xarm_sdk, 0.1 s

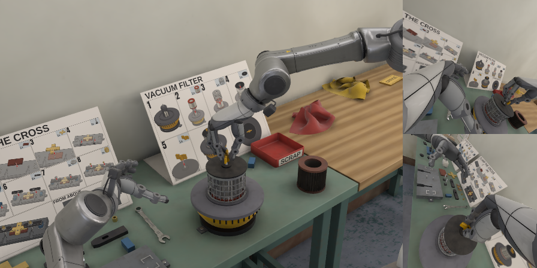R 640 54 1066, 0 3 -100, 68 73 2, 7, tips 16 35 135, 26 57 136, 6 59 135, -12 54 131. L 642 275 1085, 0 -91 -40, -100 0 -1, 104, tips 8 21 127, 25 -124 128, 7 -124 128, -11 -125 124. Base. Camera -131 652 1677, 72 -49 -49, -59 -81 -5
right.set_servo_cartesian([640.2, 53.5, 1066.4, 178.6, -1.3, 137.2])
right.set_gripper_position(58)
right.move_thumb(16.0, 35.2, 134.7)
right.move_index(25.5, 57.4, 136.4)
right.move_middle(5.9, 59.4, 135.3)
right.move_ring(-11.5, 54.3, 131.2)
left.set_servo_cartesian([641.7, 274.6, 1084.7, -178.8, -66.2, -91.2])
left.set_gripper_position(850)
left.move_thumb(7.5, 21.4, 126.6)
left.move_index(25.0, -123.9, 128.0)
left.move_middle(7.0, -124.3, 128.0)
left.move_ring(-11.1, -125.1, 124.1)
base.move(0.0, 0.0, 0.0)

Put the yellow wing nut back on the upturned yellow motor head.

right.set_servo_cartesian([640.6, 53.6, 1062.3, 178.5, -1.5, 137.2])
right.set_gripper_position(0)
right.move_thumb(13.0, 56.2, 127.7)
right.move_index(22.3, 44.1, 131.1)
right.move_middle(5.8, 56.0, 133.9)
right.move_ring(-11.7, 50.1, 129.9)
left.set_servo_cartesian([641.7, 274.6, 1084.6, -178.8, -66.1, -91.2])
left.move_thumb(7.1, 22.3, 126.1)
left.move_ring(-11.1, -125.3, 124.0)
